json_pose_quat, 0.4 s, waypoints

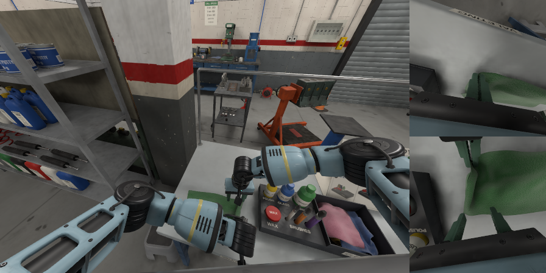R 405 -162 851, -1 0 -100, 11 99 0, 55. L 298 -138 819, 39 -12 -91, 28 96 0, 4. Base. Camera 96 -5 1455, 79 -4 -62, -5 -100 0
{"right": {"position": [0.405, -0.162, 0.851], "rotation": [0.003, -0.054, -0.999, 0.002], "gripper": 0.055}, "left": {"position": [0.298, -0.138, 0.819], "rotation": [0.206, 0.136, 0.969, -0.031], "gripper": 0.004}, "base": [0.000, 0.000, 0.000]}

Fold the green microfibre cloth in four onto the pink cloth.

{"right": {"position": [0.403, -0.164, 0.849], "rotation": [0.003, -0.069, -0.998, 0.002], "gripper": 0.059}, "left": {"rotation": [0.214, 0.136, 0.967, -0.031]}}
